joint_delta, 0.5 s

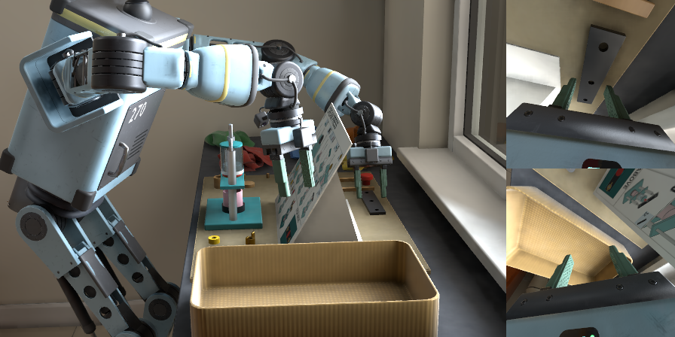R joints 138 54 -118 98 91 -75 71, 551 -350 213, 16 -9 -98, 48 88 0, 67. L joints 110 19 -119 50 -50 50 120, 663 148 39, 10 -39 -91, 97 26 0, 53. Torso joints 418. Base. Camera 784 -1714 654, -22 93 -28, 98 22 -3

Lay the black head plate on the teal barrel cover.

L485494503483501496490500 B500500500
